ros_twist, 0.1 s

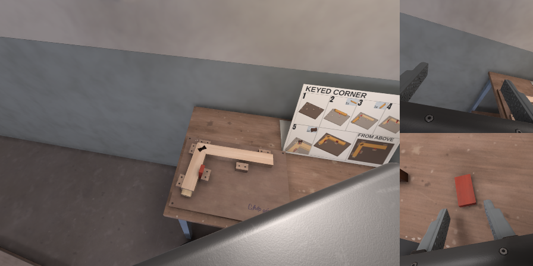R 25 -595 57, 57 -8 -82, -15 -99 0, 52. L 483 390 427, 77 -59 -25, -59 -80 9, 110. Base. Head -20 54. Camera 119 -25 741, 55 -20 -81, -33 -94 0

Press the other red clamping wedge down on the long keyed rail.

right_twist: {linear: {x: 0.000, y: 0.000, z: 0.000}, angular: {x: 0.00, y: 0.00, z: 0.00}}
right_gripper: {position: 0.052}
left_twist: {linear: {x: 0.000, y: 0.000, z: 0.000}, angular: {x: 0.00, y: 0.00, z: 0.00}}
left_gripper: {position: 0.110}
cmd_vel: {linear: {x: 0.000, y: 0.000}, angular: {z: 0.00}}
head: {pan: 0.00, tilt: 0.00}
